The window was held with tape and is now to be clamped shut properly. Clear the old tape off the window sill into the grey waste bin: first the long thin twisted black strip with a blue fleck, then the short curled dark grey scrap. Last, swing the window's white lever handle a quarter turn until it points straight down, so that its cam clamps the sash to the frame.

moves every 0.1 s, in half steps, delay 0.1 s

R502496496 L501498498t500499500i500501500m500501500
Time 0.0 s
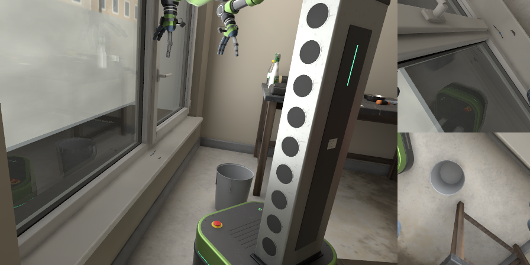C517 R544499643500600500446500584126t500425646i512574647m488574647e580413590 L458499577474588540548548426126t500575645i512426647m488426647e511446495

R485496494505496504500 L527506492498506506500t500491500i500509500m500509500
R459494489510490511500 L569518482493516512500t500488500i500512500m500512500
R435494483514484517500 L599526462491526520500t500489500i500511500m500511500
R424488478517480521500 L604520445491528526500t500489500i500511500m500511500
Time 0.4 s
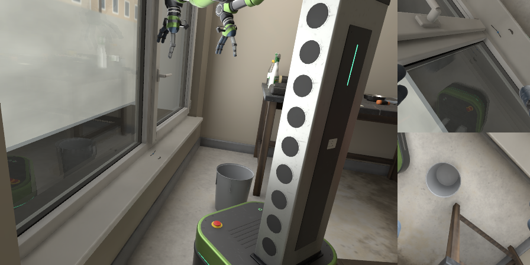C517 R539499643497600503443496582126t500425646i512574647m488574647e579415589 L464501576473588539542548423112t500565646i512436647m488436647e514447493

R423486477516480522500 L582506422495526533500t500489500i500511500m500511500
R424484474518480523500 L555486404499522539500t500489500i500511500m500511500
R425482472516480522500 L521468391502514540500t500498500i500502500m500502500
R425478467516480522500 L497452385504506541500t500489500i500509500m500509500
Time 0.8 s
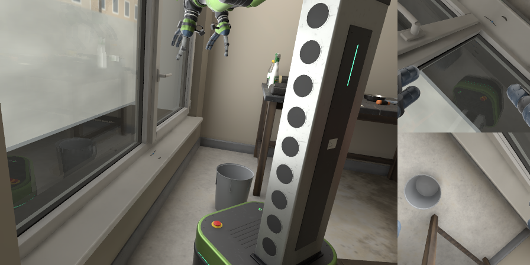C517 R526497640483598512435480573126t500425646i512574647m488574647e578421581 L477501562462583542520551417087t500553646i512449647m488449647e526451476

R427476462516480522500 L477442386503500538500t500499500i500501500m500501500
R431474459516480522500 L469438386504496537500t500489500i500508500m500508500
R434470456516478522500 L465436389503492534500t500500499i500501500m500501500
R437468455516478522500 L465436389504488532500t500501500i500500499m500500499
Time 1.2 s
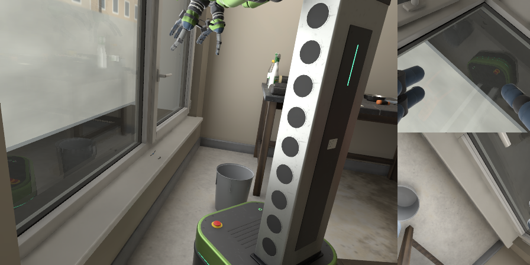C517 R514493634471594518431467564126t500425646i512574647m488574647e578427573 L474493546447573544509556417079t500548646i512452647m488452647e534451456

R440464452516478522500 L467434390502484531500t500504500i500498500m500498500
R442462449514480523500 L470436389500482530500
R443460445514480523500 L473436386498482530500i500499500m500499500
R447458440514480523500 L476438385497482527500
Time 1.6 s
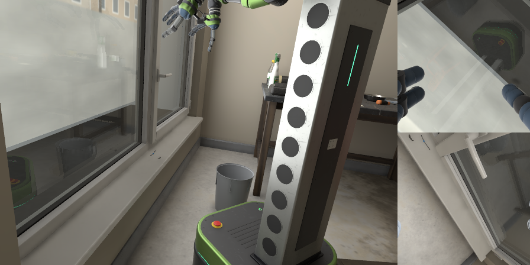C517 R503487627456587522429452551126t500425646i512574647m488574647e579432566 L467482527432561540505558419079t500549646i512452647m488452647e542447441

R451454437516478522500 L481440383497480527500
R456452435515478522500 L486444381494478528500
R461450433514478523500 L494448378492478529500
R464448432514478523500 L501454376490478528500
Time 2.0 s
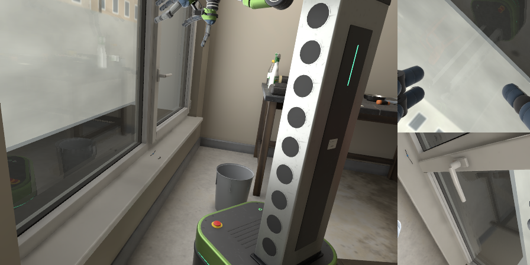C517 R492479615441578522431437536126t500425646i512574647m488574647e581436558 L463470504417549529505557418080t500549646i512452647m488452647e551441430

R467446429514478523500 L508460375488478528500
R471444426514478523500 L515466374488476528500
R475442426514480523500 L524476373484478526500
R480440426512480523500 L531486374483480525500
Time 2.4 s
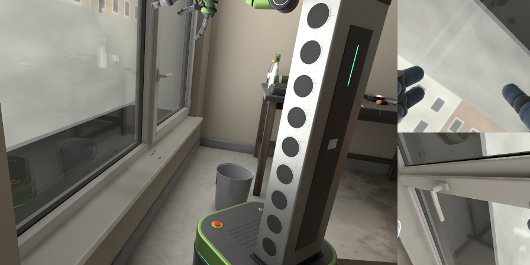C517 R486469603429567520436426522126t500425646i512574647m488574647e585440551 L464463482408536515507552415080t500549646i512452647m488452647e562432419

R487452440510484517500 L530494400485486520500
R494470465506490511500 L519498441490492513500
L510498478
hold
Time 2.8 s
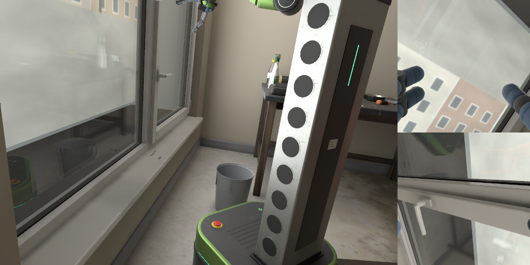C517 R484462594421559517442419512126t500425646i512574647m488574647e588443546 L468462467404527505508546412080t500549646i512452647m488452647e571421412

hold
hold
R503500499 L501500498
R503504497e500506500 L503506497e503508503
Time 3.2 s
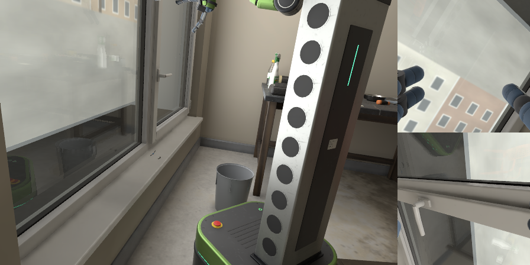C517 R483462594421559517443419512126t500425646i512574647m488574647e589443546 L468462466404526505508546411080t500549646i512452647m488452647e570421411

R503512497e500514500 L503512497e502514501
R503522499e500524500 L503522499e500524500
R502530501e499530502 L502528501e500532500
R502538501e499538502 L502538501e500540500
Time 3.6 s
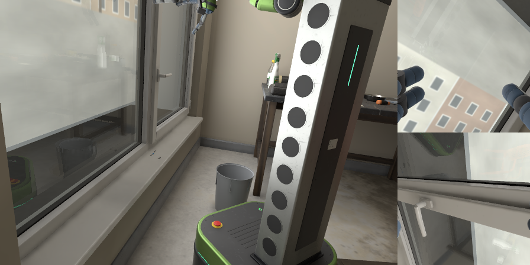C517 R484465593421559517443419512126t500425646i512574647m488574647e589445546 L468464466404526505508546411080t500549646i512452647m488452647e570423411

R502544501e499546502 L502544501e500546500
R503552499e500550500 L503552499e499552502
R503558499e503554499 L503558499e501554503
R503564499e503554499 L503564499e499556502
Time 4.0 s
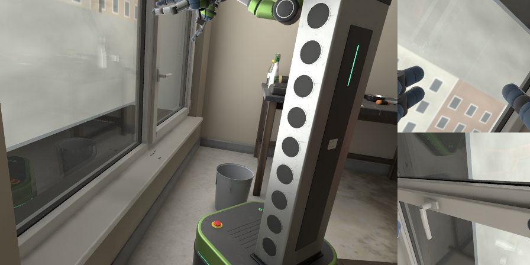C517 R484473594421559517443419512126t500425646i512574647m488574647e589453546 L468473466404527505508546411080t500549646i512452647m488452647e570430411

R503560499e503554499 L503562499e499556502
R503556499e500554500 L503556499e499554502
R501550498e500552500 L503550499e502554501
R501550498e499552502 L503550499e502552501
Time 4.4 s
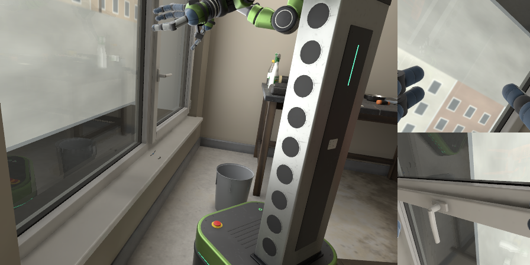C517 R484483594421559517442419512126t500425646i512574647m488574647e589462546 L468483466404526505508546411080t500549646i512452647m488452647e570440412

R501550498e499552502 L503550499e502552501
R503552499e500552500 L503552499e499554502
R503554499e500552500 L502554501e499554502
R503552499e500552500 L502552501e499552502
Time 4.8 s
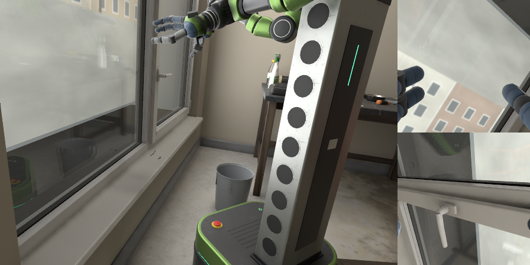C517 R483492593421559517443419512126t500425646i512574647m488574647e589471546 L468492466404527505508546411080t500549646i512452647m488452647e570449411

R503548499e499550502 L502550501e500552500
R502546501e499550502 L503548499e502550501
R502546501e499550502 L503548499e502550501
R502548501e499550502 L503548499e502550501
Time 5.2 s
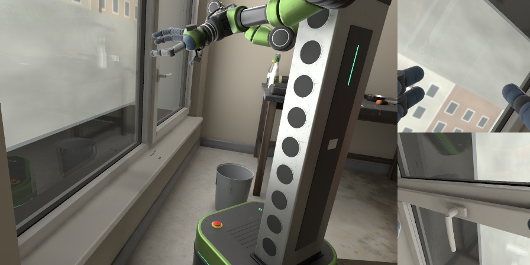C517 R484500593421559517442419512126t500425646i512574647m488574647e589480546 L468500466404527505508546411080t500549646i512452647m488452647e570458412

R503550499e500552500 L503548499e502552501
R503552499e500554500 L503552499e500554500
R503552499e500554500 L503552499e500554500
R501554498e500554500 L503554499e499554502
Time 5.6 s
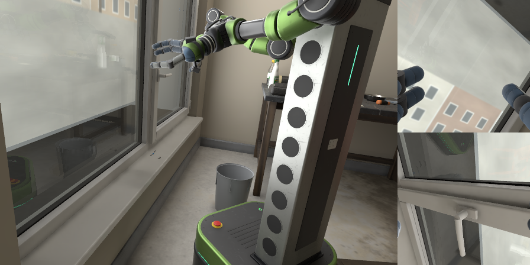C517 R484509594421559517443419512126t500425646i512574647m488574647e589489546 L468508466404527505508546411080t500549646i512452647m488452647e570467411

R501552498e500552500 L500552500e501554503
R501552498e500552500 L500552500e501552503
R503550499e500550500 L502550501e502552501
R503548499e499550502 L503548499e500550500
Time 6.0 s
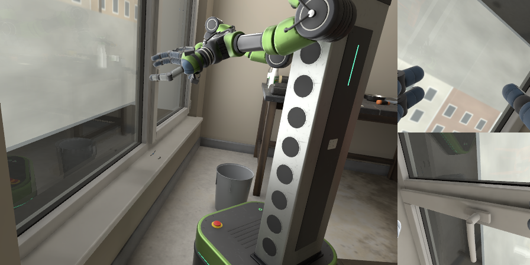C517 R483519593421559517443419512126t500425646i512574647m488574647e589498546 L468519466404526505508546411080t500549646i512452647m488452647e570476412

R503548499e499550502 L503548499e501550498
R502550501e499550502 L503550499e500552500
R502550501e499552502 L503550499e500552500
R502552501e499552502 L503552499e500554500
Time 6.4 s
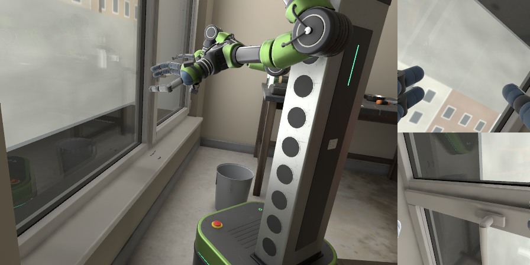C517 R484528594421559517442419512126t500425646i512574647m488574647e589506546 L468527466404526505508546411080t500549646i512452647m488452647e570484412

R501552498e500554500 L503552499e502554501
R501552498e500554500 L502552501e502554501
R501554498e500554500 L500554500e499554502
R503552499e500552500 L500552500e499554502
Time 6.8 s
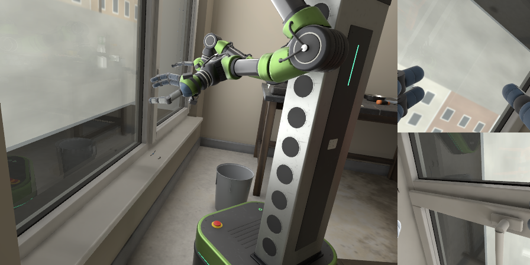C517 R484536594421559517443419512126t500425646i512574647m488574647e589516546 L468535466404527505508546411080t500549646i512452647m488452647e570494411

R503550499e499552502 L503550499e500552500
R503550499e500552500 L503552499e500552500
R502550501e499552502 L503550499e500552500
R502550501e499552502 L501552498e502554501
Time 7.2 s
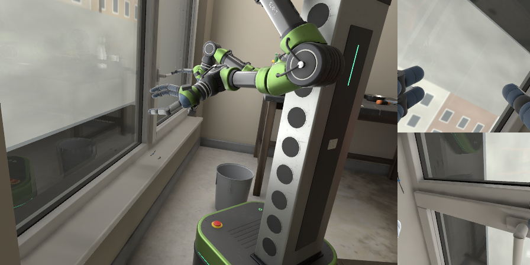C517 R484546593421559517442419512126t500425646i512574647m488574647e589525546 L468546466404527505508546411080t500549646i512452647m488452647e570503411

R502552501e499552502 L500550500e502554501
R501552498e500552500 L502552501e500554500
R501548498e499552502 L502548501e500552500
R501542498e497552501 L503544499e501550498
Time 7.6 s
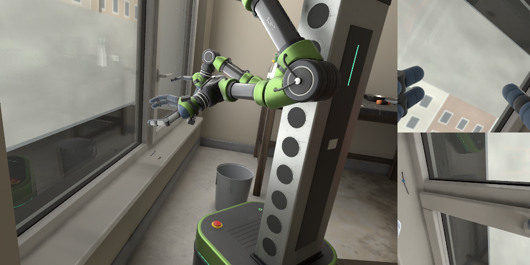C517 R484555594421559517443419512126t500425646i512574647m488574647e589534546 L468555466404526505508546411080t500549646i512452647m488452647e570512412

R503534499e497546503 L503536499e503546499
R502526501e497536503 L503528499e501536498
R502518501e499524502 L502518501e500524500
R500510500
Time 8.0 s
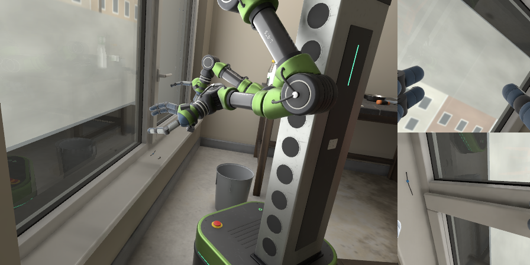C517 R484560593421559517442419512126t500425646i512574647m488574647e589542546 L468560466404527505508546411080t500549646i512452647m488452647e570520411

hold
L501502498
hold
R503500499
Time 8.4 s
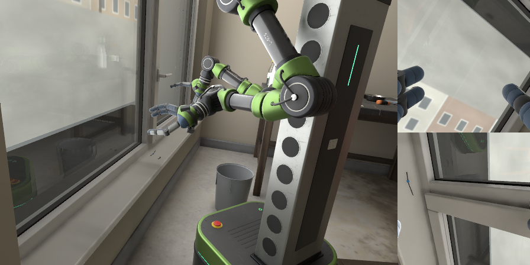C517 R483562594421559517443419512126t500425646i512574647m488574647e588543546 L468562466404526505508546411080t500549646i512452647m488452647e570521411

hold
hold
R503502499 L502502501
R503510499e500510500 L502508501e498510499
R500518500e499520502 L502518501e500520500
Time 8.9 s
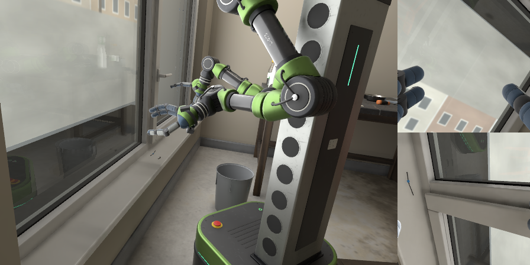C517 R484562593421559517443419512126t500425646i512574647m488574647e589543546 L468562466404526505508546411080t500549646i512452647m488452647e571521411

R500530500e499532502 L501528498e502532501
R500538500e499540502 L501538498e502540501
R503548499e500548500 L501548498e500548500
R503558499e503552499 L502558501e499554502
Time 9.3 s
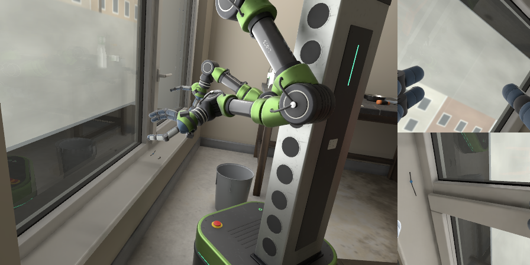C517 R484567594421559517443419512126t500425646i512574647m488574647e588548546 L468567466404526505508546411080t500549646i512452647m488452647e571526411

R503564499e503554499 L502564501e497556501
R500562500e503554499 L502562501e499554502
R500556500e500552500 L501556498e499554502
R500552500e500552500 L501552498e502552501
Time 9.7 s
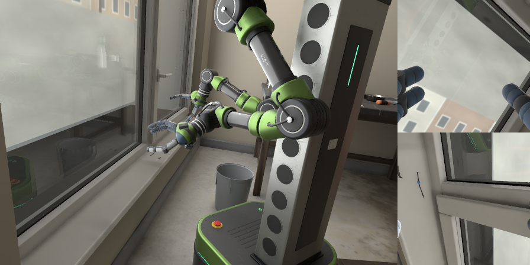C517 R484577594421559517442419512126t500425646i512574647m488574647e589557546 L468577466404526505508546411080t500549646i512452647m488452647e570535411

R503548499e499552502 L503548499e502552501
R503550499e500552500 L502550501e500552500
R503550499e500552500 L502552501e500552500
R500550500e500552500 L500552500e499552502
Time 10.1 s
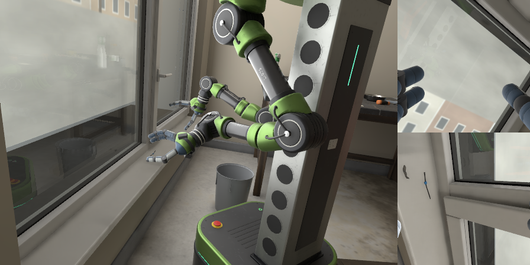C517 R484587593421559517442419512126t500425646i512574647m488574647e589566546 L468587466404527505508546411080t500549646i512452647m488452647e570544412

R500550500e499552502 L501550498e500552500
R500552500e499552502 L501550498e500552500
R503550499e500552500 L503550499e500552500
R503552499e500552500 L502554501e500552500
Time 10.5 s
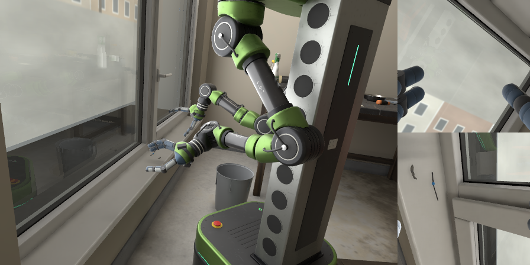C517 R484595594421559517443419512126t500425646i512574647m488574647e589575546 L468595466404526505508546411080t500549646i512452647m488452647e570553412

R503550499e500552500 L502552501e500552500
R500550500e499552502 L500550500e500552500
R500550500e499552502 L500550500e500552500
R500548500e499552502 L501548498e502552501
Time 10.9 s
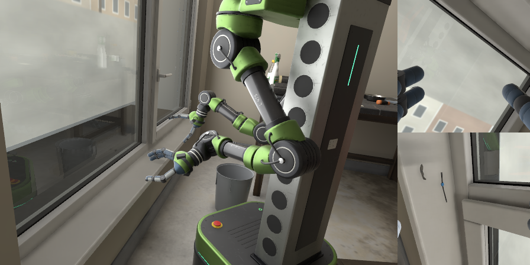C517 R484605594421559517443419512126t500425646i512574647m488574647e589584546 L468605466404526505508546411080t500549646i512452647m488452647e570562412

R503550499e500552500 L503550499e500552500
R503550499e500552500 L503550499e500552500
R503552499e500552500 L502552501e500552500
R500550500e499552502 L500550500e500552500
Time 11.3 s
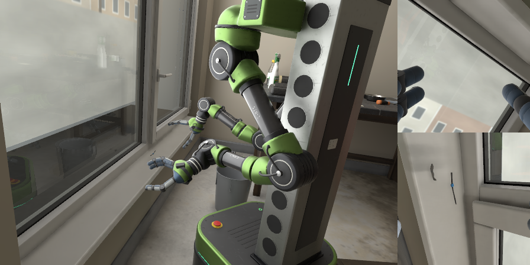C517 R484614593421559517442419512126t500425646i512574647m488574647e589593546 L468613466404527505508546411080t500549646i512452647m488452647e570571411

R500550500e499552502 L500550500e499554502
R500552500e499552502 L500552500e500554500
R500554500e500552500 L500554500e500554500
R501552498e500552500 L502552501e500552500
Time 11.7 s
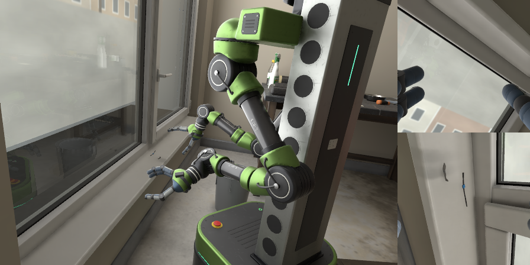C517 R484623594421559517443419512126t500425646i512574647m488574647e589602546 L468622466404526505508546411080t500549646i512452647m488452647e570580412

R503550499e500552500 L503550499e500552500
R503544499e499552502 L503544499e501550498
R502538501e497550503 L501538498e503550499
R500528500e497538503 L500528500e502540501
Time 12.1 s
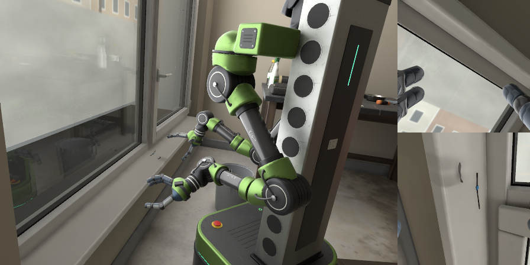C517 R484631593421559517442419512126t500425646i512574647m488574647e589611546 L468631466404527505508546411080t500549646i512452647m488452647e570588411

R500518500e497524503 L500518500e502526501
hold
hold
hold
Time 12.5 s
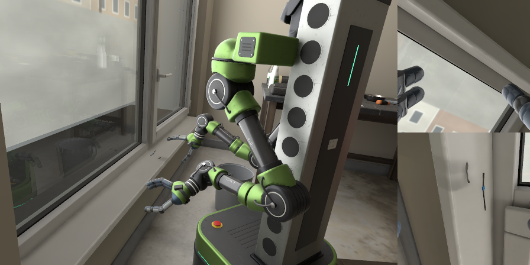C517 R484634593421559517442419512126t500425646i512574647m488574647e588616546 L468634466404526505508546411080t500549646i512452647m488452647e571594411

R478522516498496495500
R455546533496492489500
R437562545496490485500
R436564542497492486500
R440558533498494488500
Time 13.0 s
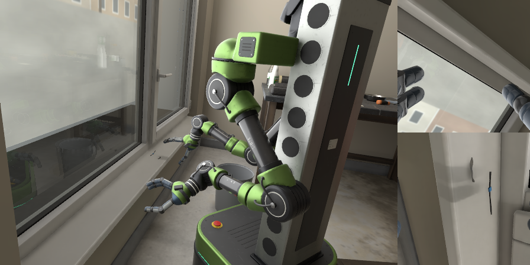C517 R478641598423563513438422511126t500425646i512574647m488574647e582612550 L468634466404527505508546411080t500549646i512452647m488452647e570594411

R444552524
R449546517
R456540511
R469534506
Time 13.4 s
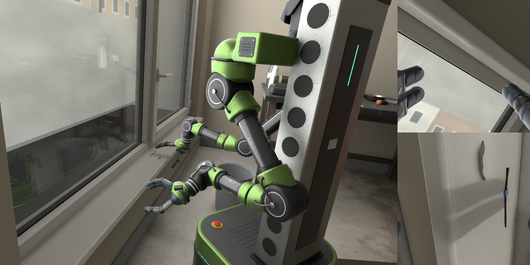C517 R468650603426567510434426510126t500425646i512574647m488574647e572604556 L468634466404527505508546411080t500549646i512452647m488452647e570594411

R481526503
R493516501
R497506501
hold
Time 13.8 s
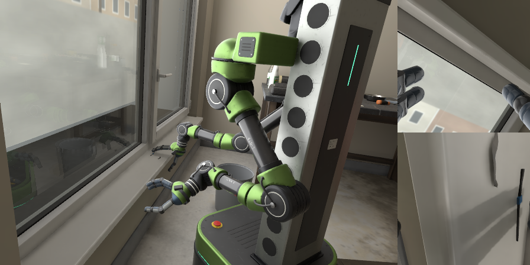C517 R463655604426567510434426510126t500425646i512574647m488574647e568601558 L468634466404527505508546411080t500549646i512452647m488452647e571594411

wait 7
R502500501
R502504501
R502506501
R500506500
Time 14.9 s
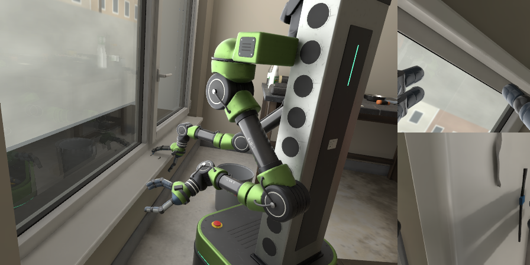C517 R463656604426567511434426510126t500425646i512574647m488574647e568601558 L468634466404527505508546411080t500549646i512452647m488452647e570594411

R500504500
R501506498
R501506498
R501506498
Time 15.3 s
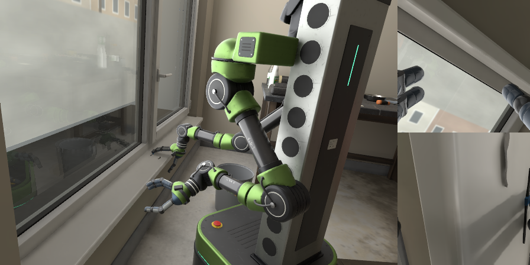C517 R463657604426567511434426510126t500425646i512574647m488574647e568601558 L468634466404527505508546411080t500549646i512452647m488452647e570594411

R500506500
R502506501
R502508501
R501498498i500498501m500497501
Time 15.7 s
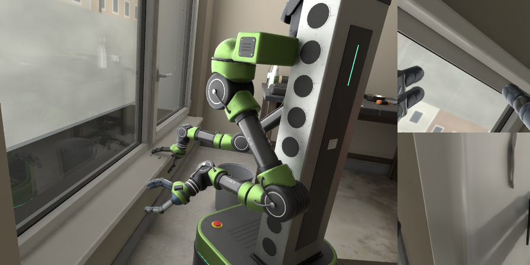C517 R463658604426566511434425510126t500425646i512576646m488576646e568601558 L468634466404527505508546411080t500549646i512452647m488452647e570594411

R501496498i500497502
Ri500496502
Ri500496502m500496502
Ri500496501m500496502
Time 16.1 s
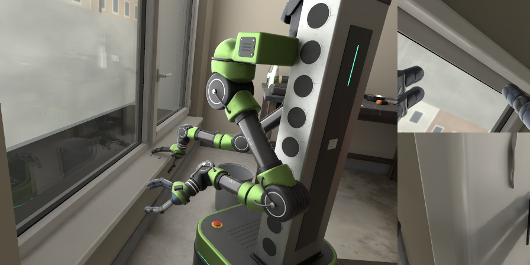C517 R463658604426566511434425510126t500425646i512576646m488576646e568601558 L468634466404527505508546411080t500549646i512452647m488452647e570594411

Ri500496501m500496502
R502500501i500496501
R503500503
R508502508m500496501
R512502512
R519502517
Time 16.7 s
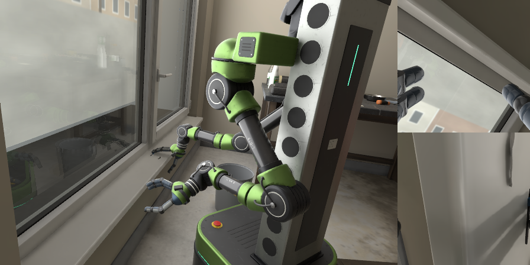C517 R463658604426566511434425510126t500425646i512574646m488574647e568601558 L468634466404527505508546411080t500549646i512452647m488452647e570594411

R522502520
R526502520i500496501m500496502
R530502517
R531502513
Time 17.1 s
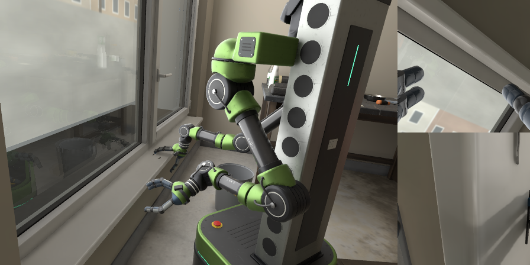C517 R466658607426566511435425510126t500425646i512574646m488575646e570602559 L468634466404526505508546411080t500549646i512452647m488452647e570594411

R533502510
R528500506i500496502m500495502
hold
hold
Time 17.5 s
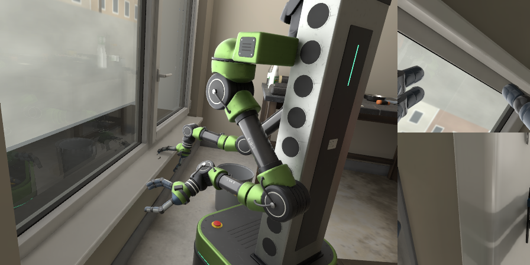C517 R471658609426566511435425510126t500425646i512574646m488575647e574604558 L468634466404526505508546411080t500549646i512452647m488452647e570594411

hold
R502502501
hold
R504502500
R512502498
R519502497501502498500m500495502
